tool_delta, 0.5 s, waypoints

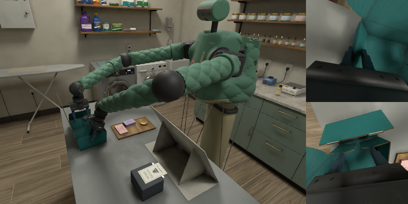R -472 624 1016, -1 100 0, 83 1 56, 75. L -351 652 832, -38 90 -19, -55 -6 83, 28. Base. Camera 715, 1 44 90, 100 -3 0

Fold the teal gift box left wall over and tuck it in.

R530521450500500500505 L487486528507500503485 B500500500
